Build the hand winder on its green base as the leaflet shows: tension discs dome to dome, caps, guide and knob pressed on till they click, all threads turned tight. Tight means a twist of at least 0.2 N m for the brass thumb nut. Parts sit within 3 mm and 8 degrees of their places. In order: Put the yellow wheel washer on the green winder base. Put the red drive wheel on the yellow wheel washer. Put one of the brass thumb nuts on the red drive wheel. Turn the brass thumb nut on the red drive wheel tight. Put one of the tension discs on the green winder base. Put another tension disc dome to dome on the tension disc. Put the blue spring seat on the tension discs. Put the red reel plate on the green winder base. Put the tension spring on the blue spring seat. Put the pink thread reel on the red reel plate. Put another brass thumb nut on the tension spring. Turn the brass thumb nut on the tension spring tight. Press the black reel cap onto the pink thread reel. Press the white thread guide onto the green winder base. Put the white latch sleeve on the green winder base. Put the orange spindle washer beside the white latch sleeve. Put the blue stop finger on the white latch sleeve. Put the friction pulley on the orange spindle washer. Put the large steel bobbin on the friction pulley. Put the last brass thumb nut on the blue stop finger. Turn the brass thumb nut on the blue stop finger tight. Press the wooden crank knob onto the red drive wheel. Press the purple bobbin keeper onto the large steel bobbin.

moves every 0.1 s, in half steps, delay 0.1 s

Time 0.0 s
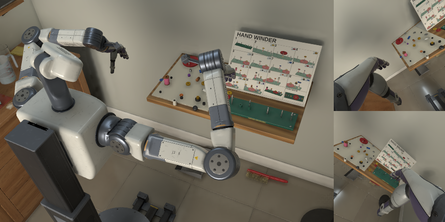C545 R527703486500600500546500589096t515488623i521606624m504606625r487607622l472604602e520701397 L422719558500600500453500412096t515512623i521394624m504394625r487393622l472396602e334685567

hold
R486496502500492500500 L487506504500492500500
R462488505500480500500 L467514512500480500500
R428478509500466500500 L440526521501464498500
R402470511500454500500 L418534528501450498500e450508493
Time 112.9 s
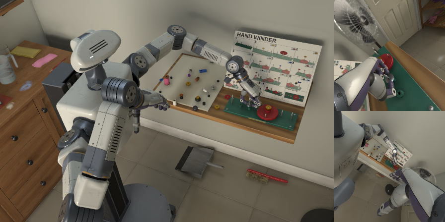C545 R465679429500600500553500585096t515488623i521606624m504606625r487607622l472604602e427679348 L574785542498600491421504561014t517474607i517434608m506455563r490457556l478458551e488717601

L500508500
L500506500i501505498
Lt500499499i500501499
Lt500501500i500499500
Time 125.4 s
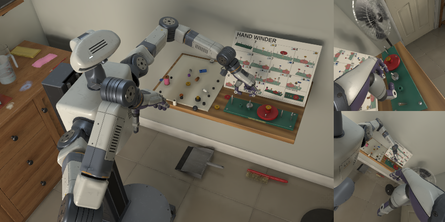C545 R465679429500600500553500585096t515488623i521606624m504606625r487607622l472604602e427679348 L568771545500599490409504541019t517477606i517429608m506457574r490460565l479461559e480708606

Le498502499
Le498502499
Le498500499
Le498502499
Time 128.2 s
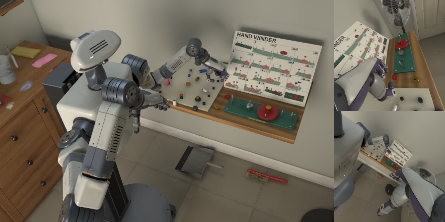C545 R465679429500600500553500585096t515488623i521606624m504606625r487607622l472604602e427679348 L534764568503599487400504504016t517475606i517431608m506457574r490460566l479461559e448772582

L375502583496458503500e378498481
L376504581498460504500e381494474
L376508581498460504500
L378514582498458504500
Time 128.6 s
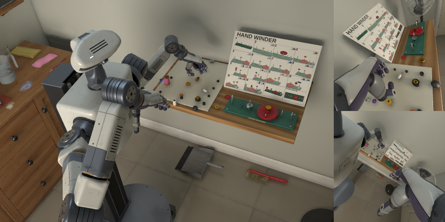C545 R465679429500600500553500585096t515488623i521606624m504606625r487607622l472604602e427679348 L510764584506599486403503475016t517475606i517431607m506457574r490460566l479461559e425774576

L379518580499458502500
L380524578501458503500
L387530573501458503500
L399538568501458503500
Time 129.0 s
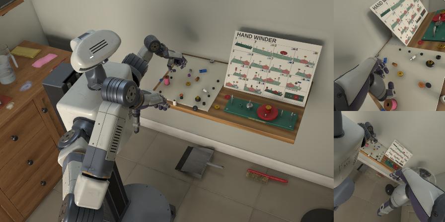C545 R465679429500600500553500585096t515488623i521606624m504606625r487607622l472604602e427679348 L486767600509599487414502449016t517475606i517431607m506457574r490460566l479461559e408774564

L410546558503458504500e472510432
L427554546504458504500e507528428
L445560533504458506500e545544424
L468564520504462506500e572550424
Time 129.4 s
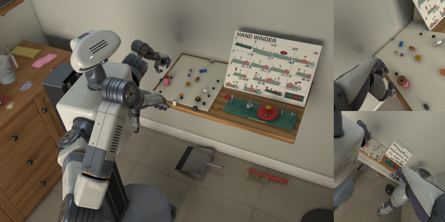C545 R465679429500600500553500585096t515488623i521606624m504606625r487607622l472604602e427679348 L468775612510599491432501427016t517475606i517431607m506457574r490460566l479461559e402776550

L482562509502468505500e583546428
L496552500502476505500e574536441
L504538497503484504500e555524458
L505520498503492504500e530512477
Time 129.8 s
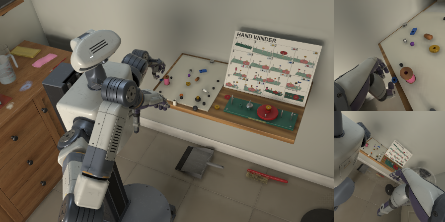C545 R465679429500600500553500585096t515488623i521606624m504606625r487607622l472604602e427679348 L462787615509599495450500413016t517475606i517431607m506457574r490460566l479461559e416785536

hold
L500500500
hold
hold
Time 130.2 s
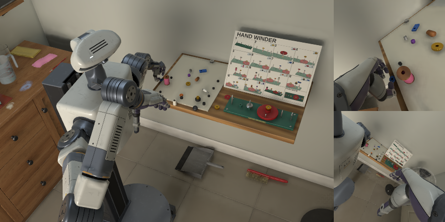C545 R465679429500600500553500585096t515488623i521606624m504606625r487607622l472604602e427679348 L463790615507600496453500412016t517475606i517431607m506457574r490460566l479461559e420786534

L502510501e511504492
L502518501499500497500e520506483
L502524501e526508480
L500522500e525506481
L500516500e525506486
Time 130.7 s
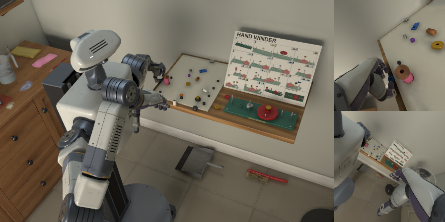C545 R465679429500600500553500585096t515488623i521606624m504606625r487607622l472604602e427679348 L463793615509600496453500412016t517475606i517431607m506457574r490460566l479461559e423787531

L500510500e523506489
Le516504495
hold
hold
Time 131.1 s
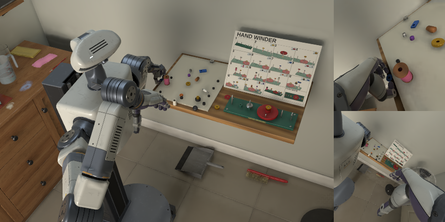C545 R465679429500600500553500585096t515488623i521606624m504606625r487607622l472604602e427679348 L463795615509600496453500412016t517475606i517431607m506457574r490460566l479461559e427788529

Lt501495500i501505500
hold
hold
Li500504500
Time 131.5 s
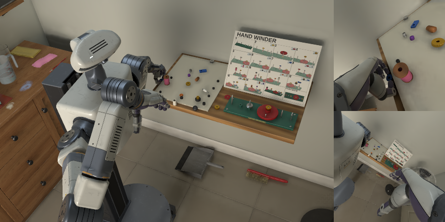C545 R465679429500600500553500585096t515488623i521606624m504606625r487607622l472604602e427679348 L463795615508600496453500412010t518471606i518435607m506457574r490460566l479461559e427788529

Li500504501
Lt500498501i500504501
Lt500501500i500501500r500500499
Lt500498498i501502498m500500498r500499498l500500499
Lt500498498m500500497r500500497l500500497
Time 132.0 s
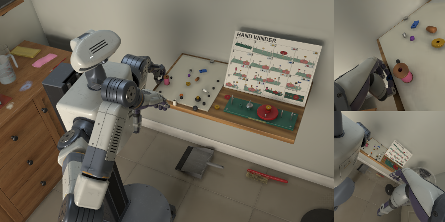C545 R465679429500600500553500585096t515488623i521606624m504606625r487607622l472604602e427679348 L463795615509600496453500412008t518471606i518438608m506457574r490460566l479461559e427788529

Lt500496499i500504499m500500497r500500497
Lt500496499i500505499m500500497r500500497
Li501506498m500500497r500500497l501499498
Lt500496498m500500497r500500497l501499498
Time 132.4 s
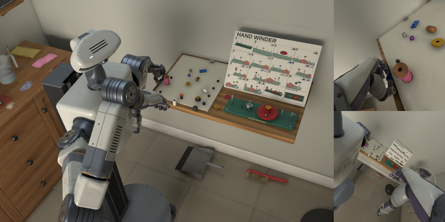C545 R465679429500600500553500585096t515488623i521606624m504606625r487607622l472604602e427679348 L463795615509600496453500412008t518470606i518437608m506457570r490460563l479461556e427788529

hold
Lm500500497r500500497l500500498e479496501
Le445488506
Lm500500497r500499497l500500498e417478514
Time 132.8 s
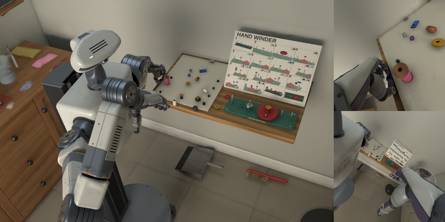C545 R465679429500600500553500585096t515488623i521606624m504606625r487607622l472604602e427679348 L463795615509600496453500412007t518470606i518437608m506457567r490460560l479460554e426788529

Le406470517
Le406462522
Lm500499499r499499499l500499499e409456526
Le412452527
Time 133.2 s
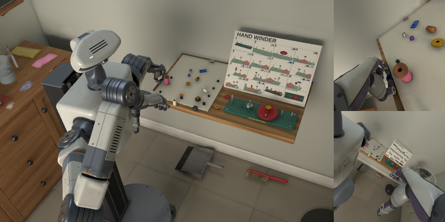C545 R465679429500600500553500585096t515488623i521606624m504606625r487607622l472604602e427679348 L463795615508600496453500412007t518470606i518437608m506457564r491459557l479460552e410783533

Le418448530
Lm500499499r500498499l500499499e422444535
Le427440537
L500502500500500500500e433436540
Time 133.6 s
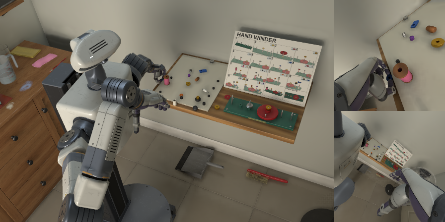C545 R465679429500600500553500585096t515488623i521606624m504606625r487607622l472604602e427679348 L463795615508600496453500412008t518470606i518437608m506455563r490458556l478458551e390770541

Le439432541
Le458450530
hold
hold
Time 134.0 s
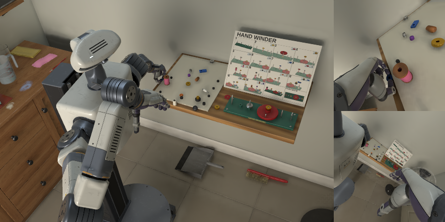C545 R465679429500600500553500585096t515488623i521606624m504606625r487607622l472604602e427679348 L463795615508600496453500412008t518470606i518437608m506455563r490457556l478458551e382761547

hold
L500488500e486480515
L502472501e474456534
L513442500499504497500e468434558
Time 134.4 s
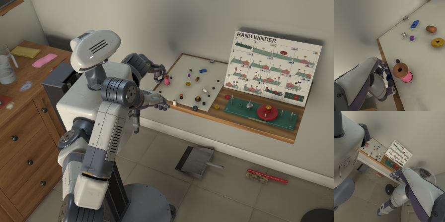C545 R465679429500600500553500585096t515488623i521606624m504606625r487607622l472604602e427679348 L463794615508600496453500412008t518470606i518437608m506455563r490457556l478458551e381760548

L529422497498510495500t500498499i500504499m500500501r500500501l501501501e487452561
L549408491496514494500t500499499i500503499m500501503r500501502l501501502e520498557
L568410485496516491500m500501504r500501503l501501503e561546553
L589420475494518490500i500504498r500501503e582556564
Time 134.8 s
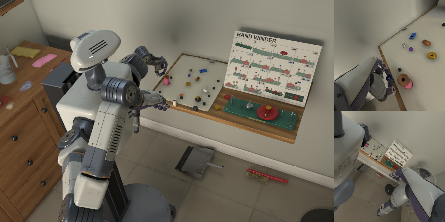C545 R465679429500600500553500585096t515488623i521606624m504606625r487607622l472604602e427679348 L468780614511599494449501414008t518470606i518437608m506455564r490457557l479459552e379752559

L603434465494518490500t500498499e585536581
L616452456495514493500t500499499e588516592
L625464447496512494500m500500501
L628476437497508496500l500501501
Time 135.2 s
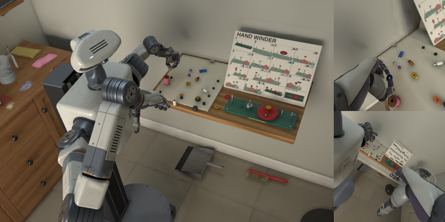C545 R465679429500600500553500585096t515488623i521606624m504606625r487607622l472604602e427679348 L488767607516598489440501420008t518470606i518437608m506456567r490458560l479459554e395759573

L630484429499506497500
L626492423501502498500e620486578
L623498416503498499500t500498499i501504498e628476574
L618504412502496501500m500500499l500499499e643470563
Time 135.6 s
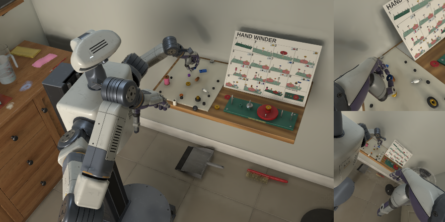C545 R465679429500600500553500585096t515488623i521606624m504606625r487607622l472604602e427679348 L513763594517598488436501423008t518470606i518437608m506456567r490458560l478460555e418760589

L616508408504492502500t500497499i501505498m500500498r500500499l500499498e657468548
L612512407503490504500t500496498m500500497r500499498e664456536
L608512407504490504500i501506497r500499497l500499498e664432529
L590512420504490504500m500499498e647414525
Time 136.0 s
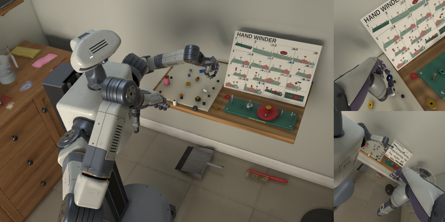C545 R465679429500600500553500585096t515488623i521606624m504606625r487607622l472604602e427679348 L536765576516598491440502420008t518470607i518438608m506456566r490458559l478459553e448753600

L571512435503492504500e618422510
L557514444501492503500m500499499r499499499l500500499
L557514446501494503500e589482471
L562518444503492504500e587518448
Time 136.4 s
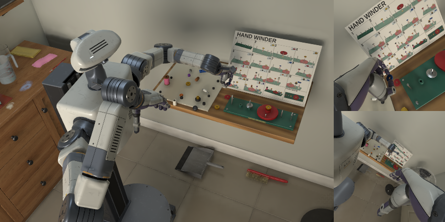C545 R465679429500600500553500585096t515488623i521606624m504606625r487607622l472604602e427679348 L551767562514599495445503416008t518470607i518438608m506455564r490457557l478458552e473739602

L566520441503492504500
L566520435503492504500t499496498i501505498m500500499
L566522435503492504500t499498498i501504498m500501500r500501500
L562522439503494504500t499499499i500503499m500501502r500501502l501501502
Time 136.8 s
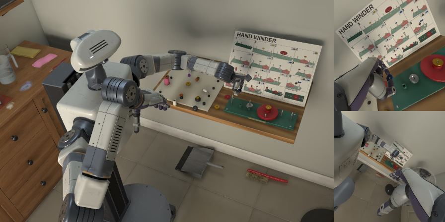C545 R465679429500600500553500585096t515488623i521606624m504606625r487607622l472604602e427679348 L565771550512599498451504413008t518470607i518438608m506455563r489457556l478458551e493747585

L548522455503496504500m500501503r500501503
L529516474502496501500t499498498i500504498m500500503l501501502
L512508490500498500500t500498499
Lt500499499i501503498
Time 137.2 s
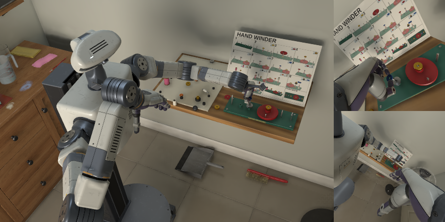C545 R465679429500600500553500585096t515488623i521606624m504606625r487607622l472604602e427679348 L573775542509600500453504412008t518470607i518438608m506456566r490458559l478459553e499750576

Lm500500501r500501501l501500501
L500500500
hold
hold
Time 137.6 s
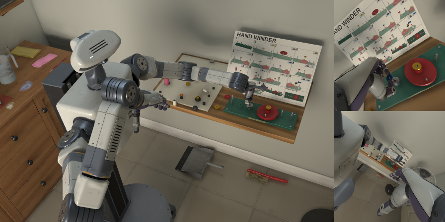C545 R465679429500600500553500585096t515488623i521606624m504606625r487607622l472604602e427679348 L574775542509600499454504412008t518470607i518438608m506456567r490459560l479460554e499750575

hold
hold
L501502498505500507500
L504502497510500516500e530466493
L504504497510500516500e529460501
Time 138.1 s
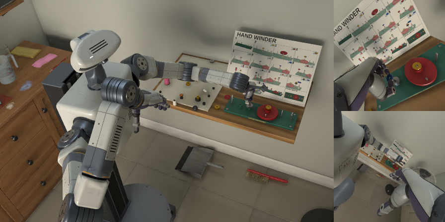C545 R465679429500600500553500585096t515488623i521606624m504606625r487607622l472604602e427679348 L574775542507600501453504412008t518470607i518438608m506456567r490459560l479460554e500750575

L501504503
L497508501
L499506502499500502500
L500508500
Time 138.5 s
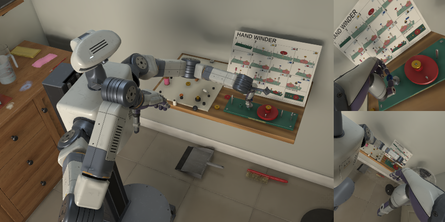C545 R465679429500600500553500585096t515488623i521606624m504606625r487607622l472604602e427679348 L574776542501600505453505412008t518470607i518438608m506456567r490459560l479460554e503745575

L500508500
L500510500
L500510500
L500512500
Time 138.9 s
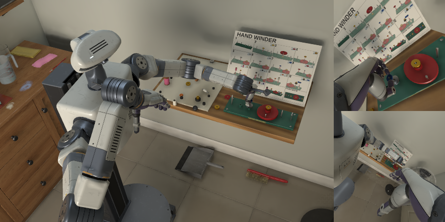C545 R465679429500600500553500585096t515488623i521606624m504606625r487607622l472604602e427679348 L574778542500600504453504412008t518470607i518438608m506456567r490459560l479460554e503746575

L500512500
L500512500
L500512500
L500514500
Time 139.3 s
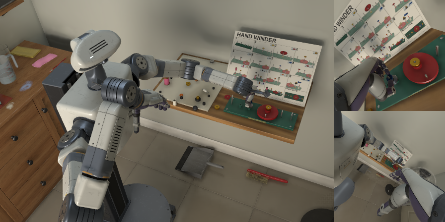C545 R465679429500600500553500585096t515488623i521606624m504606625r487607622l472604602e427679348 L574780542500600504453504412008t518470607i518438608m506456567r490459560l479460554e503747575

L500514500
L500514500
L500512500
L500510500
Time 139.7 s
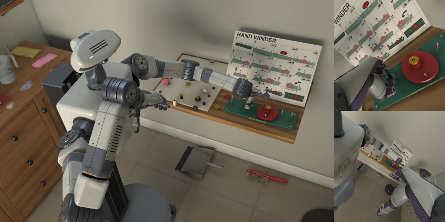C545 R465679429500600500553500585096t515488623i521606624m504606625r487607622l472604602e427679348 L574783542500600504453504412008t518470607i518438608m506456567r490459560l479460554e502748574

L500508500
L500506500i500502499
Lt500499500i500501500
Lt500502500i500498500
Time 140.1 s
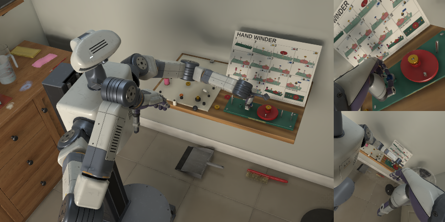C545 R465679429500600500553500585096t515488623i521606624m504606625r487607622l472604602e427679348 L574784542500600504453504412008t518470606i518437608m506456567r490459560l479460554e502748574

Lt500505501i500496500
Lt500504500
Lt500502500
hold
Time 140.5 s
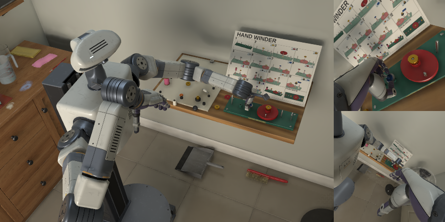C545 R465679429500600500553500585096t515488623i521606624m504606625r487607622l472604602e427679348 L574784542500600504453504412014t518474607i518434608m506456567r490459560l479460554e502748574

hold
Le504488506
Le509472513
Le513458518
Le515454519
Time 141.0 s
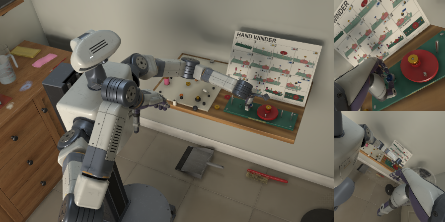C545 R465679429500600500553500585096t515488623i521606624m504606625r487607622l472604602e427679348 L574784542500600504453504412014t518474607i518433608m506456567r490459560l479460554e502746576

Le514454516
Le515454514
Le514454512
hold
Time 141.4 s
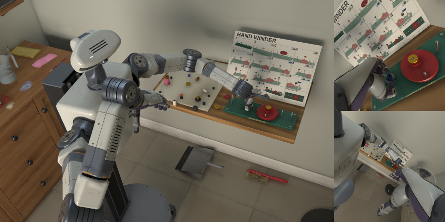C545 R465679429500600500553500585096t515488623i521606624m504606625r487607622l472604602e427679348 L574784542501600505453504412014t518474607i518433608m506456567r490459560l479460554e505737579

Le504482504
hold
hold
hold
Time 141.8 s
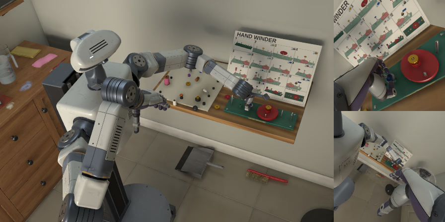C545 R465679429500600500553500585096t515488623i521606624m504606625r487607622l472604602e427679348 L574784542500600504453504412014t518474607i518433608m506456567r490459560l479460554e506732580

L502490501
L502478501
L502460501
L499450502m500500502r500500502l500500501
L493446510498506499500m500501504l500501502
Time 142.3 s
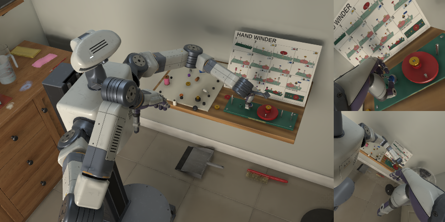C545 R465679429500600500553500585096t515488623i521606624m504606625r487607622l472604602e427679348 L574781542500600504453504412014t518474607i518433608m506456567r490459560l479460554e507731580

L485454521498514499500t499505500i499494500m500501505l500501504
L477464536497522496500t498508500i498492500m500500504r500500502
L471474544497528496500m500500503r500500502
L467484548496534498500t499503500r500500502l500500502
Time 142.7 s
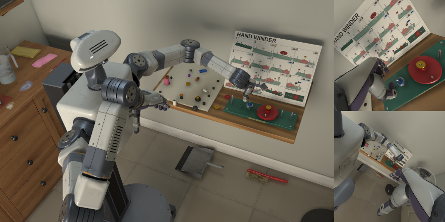C545 R465679429500600500553500585096t515488623i521606624m504606625r487607622l472604602e427679348 L572771546502600503446504416020t517478607i517429608m506457572r490459562l478461558e503726586

L464490549495536497500r500500502
L461500550495538497500
L461506550495540497500r500501501l501500500
L462516548494540499500r500501501
